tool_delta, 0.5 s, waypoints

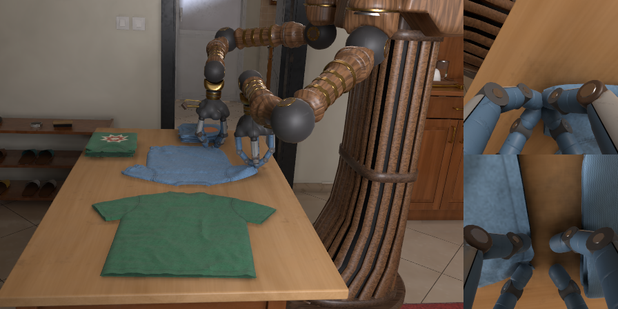R -51 562 1764, -1 100 5, 69 -3 72, 39, tips 0 -30 178, 28 0 178, 0 29 177, -29 0 178. L 114 549 1507, 14 99 2, -7 3 -100, 2, tips 0 12 174, 9 1 172, 0 -9 173, -10 0 172. Base. Camera 584, 2 33 94, 100 -5 0

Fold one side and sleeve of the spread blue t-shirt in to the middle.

R501499500500500501503t500499501i503500501m500502501r498500501 L500500501500499500498t500487492i482499487m500520486r519500487 B500500500
